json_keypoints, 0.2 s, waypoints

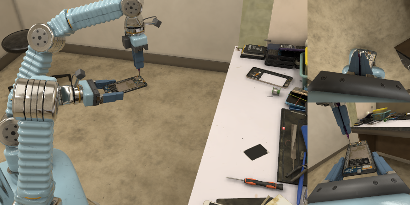R 423 94 16, 98 -4 -21, -4 -100 0, 75. L 529 120 74, 0 0 -100, -5 -100 0, 7. Camera 166 -832 695, 31 72 -62, 90 -44 -6
{"right": {"points": [306.0, 98.7, 41.5, 425.1, 141.3, 16.0, 421.4, 46.6, 16.4]}, "left": {"points": [529.9, 120.4, 194.1, 528.7, 106.2, 74.2, 530.1, 133.6, 74.1]}}

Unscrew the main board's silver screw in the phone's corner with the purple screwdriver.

{"right": {"points": [306.0, 98.8, 41.9, 424.8, 136.8, 16.8, 421.8, 52.1, 17.1]}, "left": {"points": [527.6, 120.6, 194.3, 534.0, 112.6, 74.3, 522.0, 128.6, 74.3]}}
